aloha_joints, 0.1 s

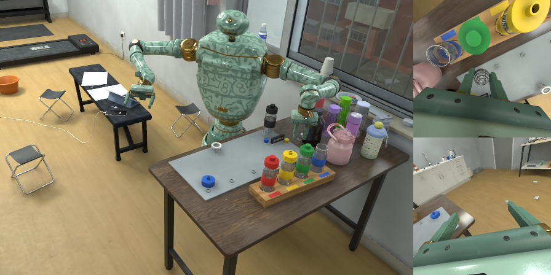R joints 71 84 -76 129 12 -36 -88, 558 -311 976, 92 25 -30, 26 -97 -1, 110. L joints 84 80 -62 102 133 -125 81, 452 467 957, 1 0 -100, 27 -96 0, 33. Torso joints 245. Base. Camera 1961 555 1840, -79 -28 -54, -37 93 6
[1.469, 1.388, -1.083, 1.779, 2.322, -2.187, 1.420, 0.30, 1.236, 1.458, -1.319, 2.259, 0.208, -0.631, -1.542, 1.00, 0.245, 0.000, 0.000, 0.000]

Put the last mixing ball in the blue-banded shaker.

[1.464, 1.457, -1.056, 1.674, 2.340, -2.214, 1.269, 0.00, 1.236, 1.457, -1.319, 2.259, 0.210, -0.634, -1.542, 1.00, 0.245, 0.000, 0.000, 0.000]
